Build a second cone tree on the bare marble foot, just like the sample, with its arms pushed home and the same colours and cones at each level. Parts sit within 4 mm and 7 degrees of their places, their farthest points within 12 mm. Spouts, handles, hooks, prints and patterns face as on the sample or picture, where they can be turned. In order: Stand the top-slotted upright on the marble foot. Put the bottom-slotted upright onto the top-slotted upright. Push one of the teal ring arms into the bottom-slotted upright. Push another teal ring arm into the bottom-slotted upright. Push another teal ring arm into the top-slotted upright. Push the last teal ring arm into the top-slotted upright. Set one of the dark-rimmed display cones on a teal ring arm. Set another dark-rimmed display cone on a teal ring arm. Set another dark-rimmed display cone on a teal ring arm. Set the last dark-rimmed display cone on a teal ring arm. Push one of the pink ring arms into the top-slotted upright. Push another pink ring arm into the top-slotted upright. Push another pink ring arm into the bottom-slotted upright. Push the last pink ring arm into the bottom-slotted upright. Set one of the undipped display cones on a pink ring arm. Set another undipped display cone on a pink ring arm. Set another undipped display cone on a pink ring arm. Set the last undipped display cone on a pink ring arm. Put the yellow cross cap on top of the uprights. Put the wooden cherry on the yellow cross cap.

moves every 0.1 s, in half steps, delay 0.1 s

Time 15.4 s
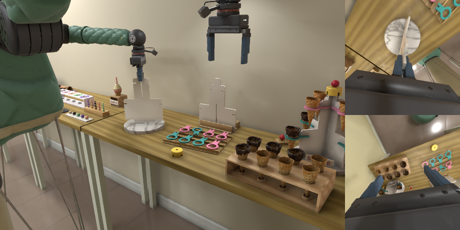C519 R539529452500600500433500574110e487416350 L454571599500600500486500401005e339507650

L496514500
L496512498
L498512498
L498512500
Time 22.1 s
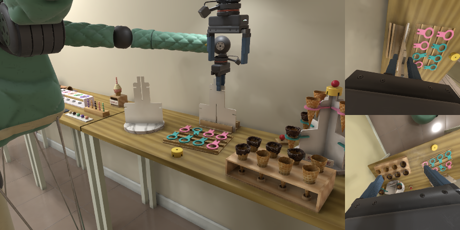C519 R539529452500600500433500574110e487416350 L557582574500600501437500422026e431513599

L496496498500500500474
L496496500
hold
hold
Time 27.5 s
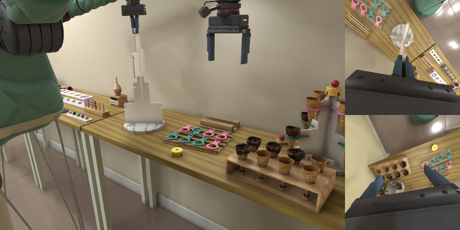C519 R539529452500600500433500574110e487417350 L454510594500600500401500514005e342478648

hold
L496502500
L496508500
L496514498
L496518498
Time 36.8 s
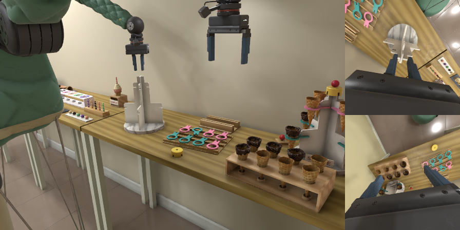C519 R539529452500600500433500574110e487417350 L454556594500600500401500514026e349443637

L496498500
R498498496
R499498492502502500500
R499498490
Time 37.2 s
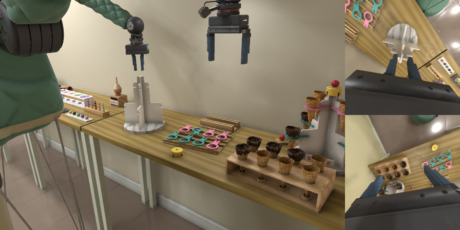C519 R539529452500600500433500574110e487417350 L454556594500600500401500514026e349443637

R501498490502504500500
R501500488502504500500e514516497
R501502486502504500500e513522491
R502504484502504500500e511524489
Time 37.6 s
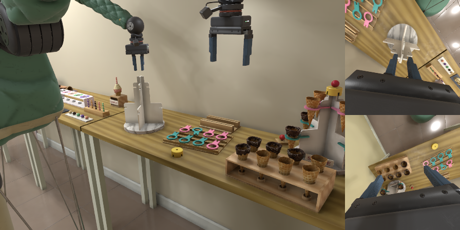C519 R540529450499600502435498576110e486418347 L454556594500600500401500514026e349443637

R502504482504506500500e509524489
R504504482504506500500e509526485
R502508480504508502500e511528485
R504510480504508502500e512534483
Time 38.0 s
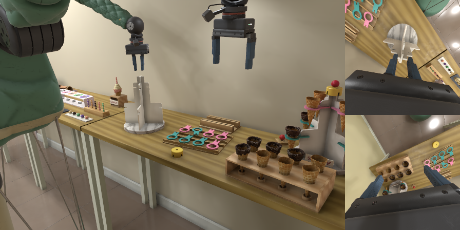C519 R541531446499600505438496579110e485422343 L454556594500600500401500514026e349443637

R504512478504508502500e510534477
R504512478504508502500e510538477
R502514480506508501500e510542477
R502518480506508501500e512548475
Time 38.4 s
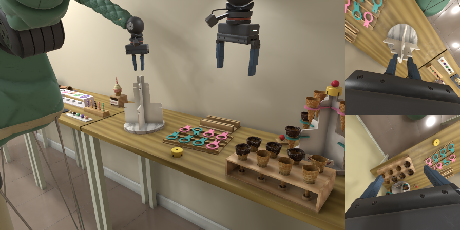C519 R543535441498600508443492582110e484429336 L454556594500600500401500514026e349443638

R502520480506508501500e512552475
R500524482506508501500e514556475
R499526486506508503500e516560476
R499526488506506503500e516562476
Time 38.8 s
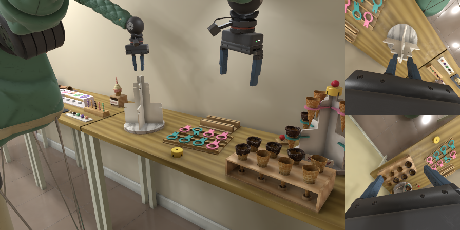C519 R544540438497599514448487585110e483437330 L454556594500600500401500514026e349443638

R499530490506506503500e518568478
R497532494506506503500e518570478
R496534498506506503500e520572482
R494536503506506503500e523576484
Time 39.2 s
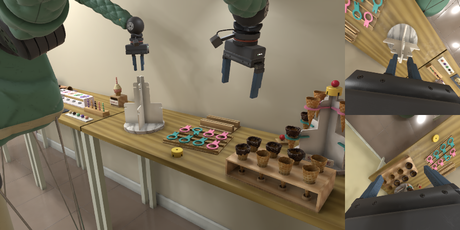C519 R544547436495598519453481586110e484448324 L454556594500600500401500514026e349443638

R495536507507506505500e523578484
R493540513509504505500e525582490
R492540517509502505500e528578497
R490540521507502505500e530580499
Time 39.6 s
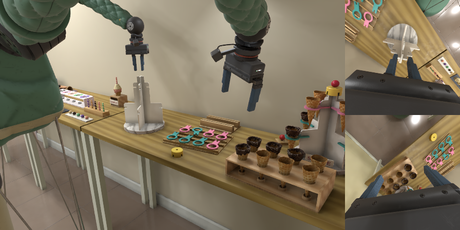C519 R544556438492597525457474586110e486461320 L454556594500600500401500514026e349443638

R489540527507502505500e532582503
R489540533507502505500e535584509
R487538535504500504500e535580513
R488538539504498504500e538576518
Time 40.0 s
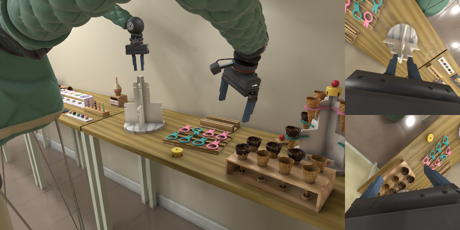C519 R542565444488595529459469586110e490475320 L454556594500600500401500514026e349443638

R484536546504498504500e540572524
R485534550504498504500e541566526
R483532552504496504500e543564530
R483530554504496504500e544560536
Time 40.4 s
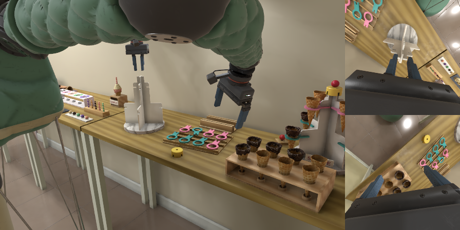C519 R540573453485594532459465584110e497488323 L454556594500600500401500514026e349443638

R481526558504496502500
R480526560502494502500
R480522560500492502500e547550550 Le512506501
R480520560500492500500e549542554
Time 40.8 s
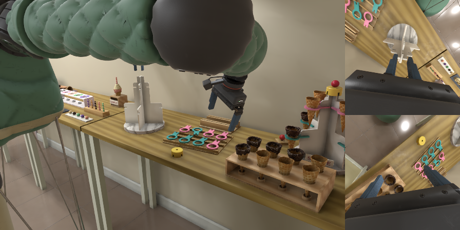C519 R536580466481593533456462581110e504498330 L454556594500600500401500514026e349443638

R480518566502492500500e550538558
R479518570500490498500e554532565
R480512564498492498500e550524564
R481508558498492496500e546516562
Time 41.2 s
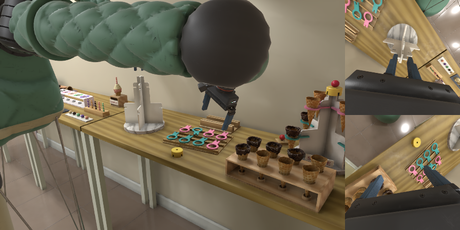C519 R533584479480593532451462579110e513505340 L454556594500600500401500514026e349443638

R481508554498490496500e544512562
R483504552498490496500e542508562
R483502552498492496500e542500564
R485502550497492494500e540494564
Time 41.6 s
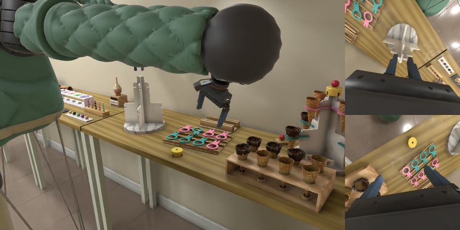C519 R530586490480594529445465576110e521506351 L454556594500600500401500514026e349443638

R486500548495492492500e538494563
R488498541495492492500e534492561
R488498539495492492500e534484565
R489496537495492492500e532480561
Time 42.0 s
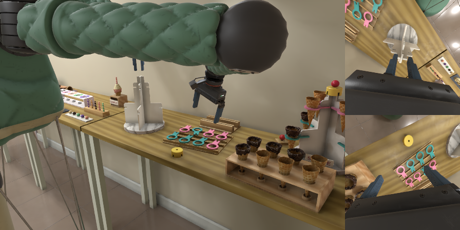C519 R528587500483595525439470573110e527505362 L454556594500600500401500514026e349443638

R491494535495492490500e530476559
R495492531495492490500e528474560
R497492528495492490500e526474560 Le512504501
R498492524495494492500e523478552
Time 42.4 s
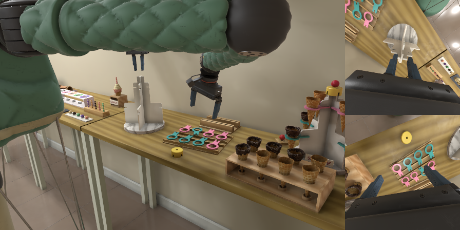C519 R527587507488597520433477571110e533499373 L454556594500600500401500514026e349444637

R498490524495494490500e519472556
R500494520495496490500e519472552
R502490518495496490500e517472551 Le512510501
R504488516495496490500e515466547
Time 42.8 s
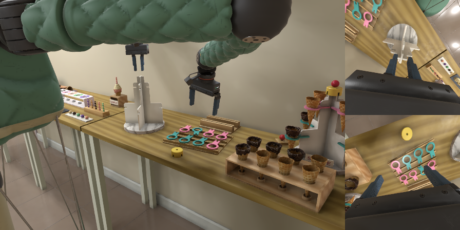C519 R527585512493598516429483569110e536493381 L454556594500600500401500514026e349443637

R503492512495496490500e512474543
R503484512495496492500e510472543
R503492510495496492500e510476539
R505490510495498492500e508476541
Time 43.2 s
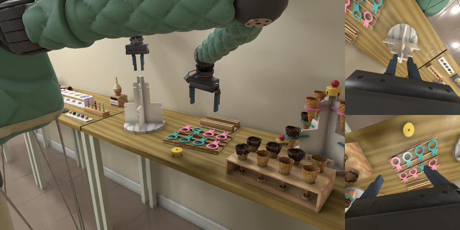C519 R528584514499599513426490567110e538486388 L454556594500600500401500514026e349442637

R505488508495498492500e508478539
R502490504497498492500e505482534
R503490506497498494500e507482527
R502492504498498496500e505484532
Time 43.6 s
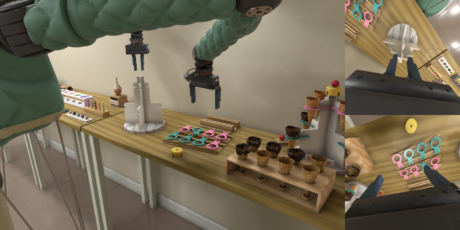C519 R530582516504599511425496566110e538481392 L454556594500600500401500514026e349443637

R502492504498498496500
R500494502498498496500
R500492502
R500494502500500498500
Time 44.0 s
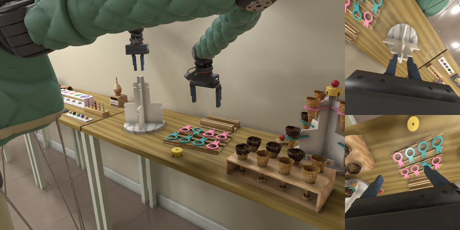C519 R531581517506599509424499565110e538478395 L454556594500600500401500514026e349443637

R498496500
R496496500500500498500e504494520
hold
R496496500
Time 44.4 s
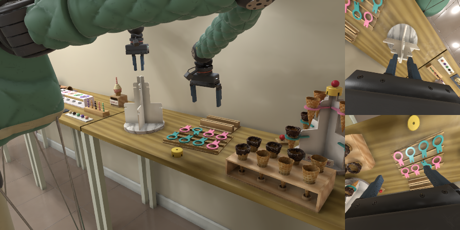C519 R531581517507599509424500565110e538478395 L454556594500600500401500514026e349443637

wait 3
R496496500
R494494501
hold
hold
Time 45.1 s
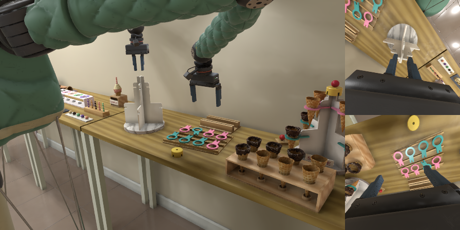C519 R531581517507599509424500565110e538477395 L454556594500600500401500514026e349443637

R496496498
hold
R496502502500500500460 L500498498500496500512e515516505
R497512506500500500460 L507500493500488500500e517536512
R495530515500500500460 L521506488498476500500e533542511
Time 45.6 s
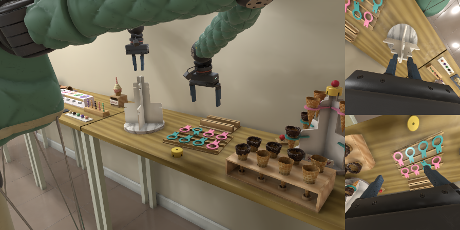C519 R531581517507599509424499565110e538477395 L454556594500600500401500513026e349443637

R494552525500498498460e515542547 L540514478496458500500
R495572533502498498463e517562549 L555518469496442502500
R493590537e516562567 L567526461496430504500
R494594539502498498500e515552575 L570532459494422505500
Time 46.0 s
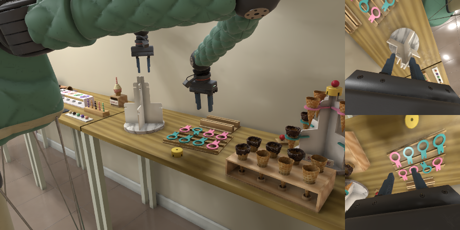C519 R530592522507599509424500564039e541484402 L462559590499600497401499485038e359447637

R492596539e512556581 L566542459494420505500
R491580535502498498500 L559546466496422504500
R489564529502498498500 L553556467496422504500
R492540521 L553558467496420504500
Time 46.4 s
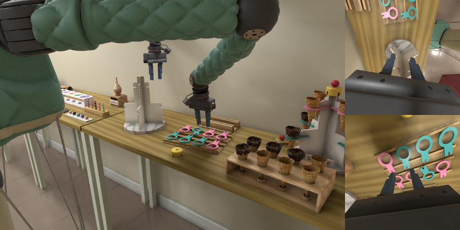C519 R530612530508599510423500563039e543495415 L477568582497600493425494434038e378449631

R495522511 L553560467495420507500e577572487
R496508504 L555562467495418509500e577580485
L555564469497420510500e582568472
L557562468497420510500e587554460
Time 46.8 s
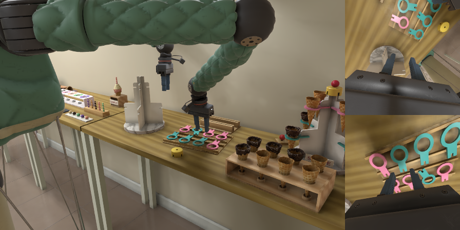C519 R529619533508599510422500563039e543498420 L489581575497599488475488404038e393459627

L557560466497420510500e582552458
L555558467497422512500e571572467
L553560467497422512500e562590474
L553562471497422514500
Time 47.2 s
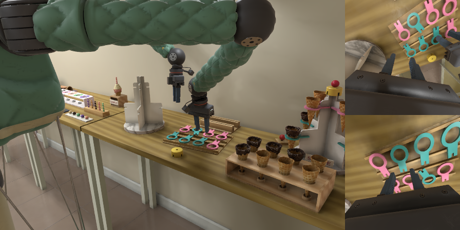C519 R529619533508599510422500563039e543498420 L502595568496599484533486407038e408468619

L555560471497420514500
L557560466498422516500
L553556467500426516500e554590459
L547550471499434514500e545588464
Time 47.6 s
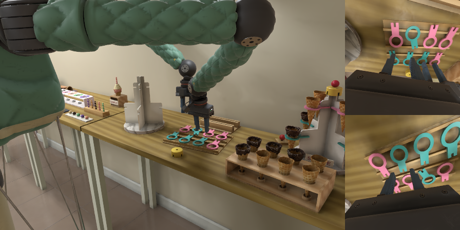C519 R529619533508599510422500563039e543498420 L514608562495598479579491440038e420480611

L534540481499446510500e535570469
L525526488499462508500e533548467
L511514491500480504500e524536480
L504502496500492500500e517530484
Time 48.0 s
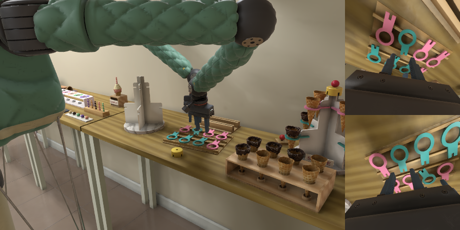C519 R529619533508599510422500563039e543498420 L523618557494597476597500476038e427491606

hold
L498498500500500500500
hold
hold
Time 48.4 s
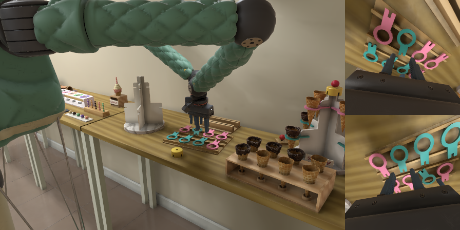C519 R529619533508599510422500563039e543498420 L524619556495597476598500479038e428492605

R498506500e500506516 L496504500
R496516500e502512516 L496514500e511536493
R496528500502498500500e500520522 L498528500
R496540498 L496542498
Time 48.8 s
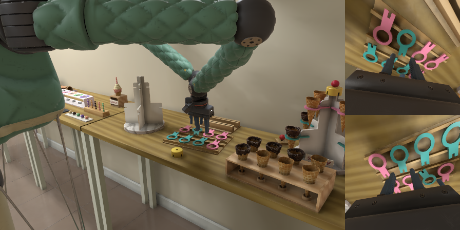C519 R529620533508599511422500563039e543498421 L524620556495597476598500479038e428492604

R500536502 L500534500
R496536498 L498534498
R496524498 L496524498
R496514498 L496514500
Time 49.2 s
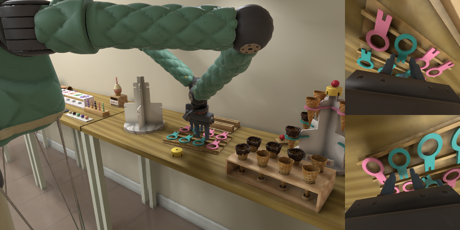C519 R529629533508599511422499562039e543503423 L524629556494597476598501479038e429499603

hold
hold
R498496500 L496496500
R498498500500500498461 L496498500502500498462
